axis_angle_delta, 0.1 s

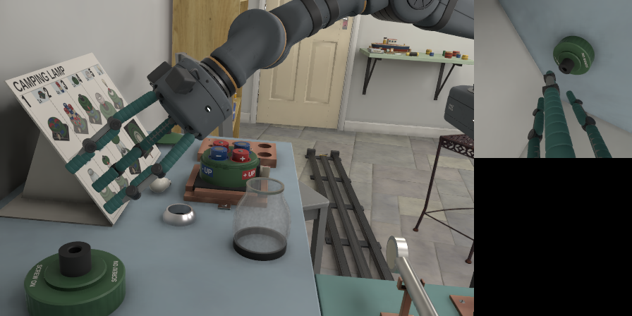R 788 447 160, 66 40 -63, -53 -33 -78, 64. Camera 590 985 406, 3 -94 -34, -100 -6 7

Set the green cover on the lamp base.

position: 0.0 0.0 -2.2
